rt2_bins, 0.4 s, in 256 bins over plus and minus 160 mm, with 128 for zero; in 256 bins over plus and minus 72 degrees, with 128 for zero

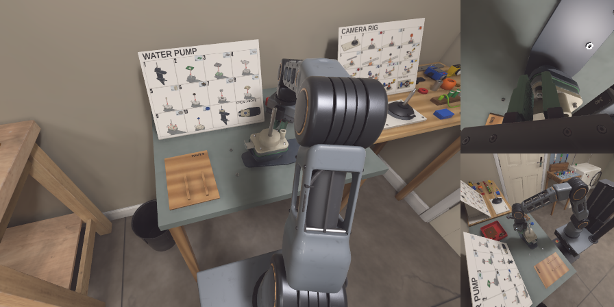R 516 -151 96, -2 3 -100, -78 -63 0, 15. Base. Head -14 49. Camera 16 147 590, 64 -16 -75, -25 -97 0

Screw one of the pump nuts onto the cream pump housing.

0 130 130 128 128 127 160 255 128 128 128 128 128
